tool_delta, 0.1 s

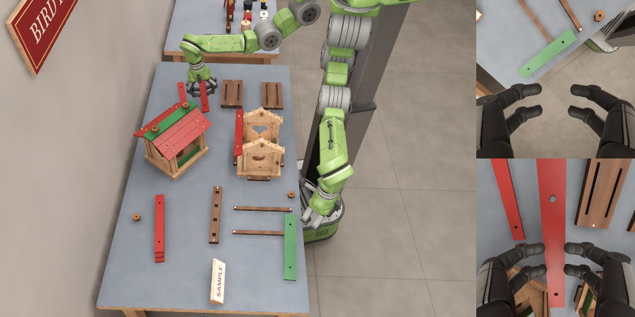R -134 1130 1265, 13 99 2, 98 -13 13, 25, tips 18 -22 130, 18 19 129, -18 19 130, -18 -21 130. L 263 1050 601, 0 100 -1, 67 1 74, 39, tips 18 28 131, 18 -27 131, -18 -27 130, -18 27 130. Base. Camera 1254, 1 78 62, 100 -1 0

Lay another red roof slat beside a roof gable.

R455539484490499504485t500504497i500492496m500492496r500510496 L500500500500500500499t500499500i500500500m500500500r500500500 B500500500
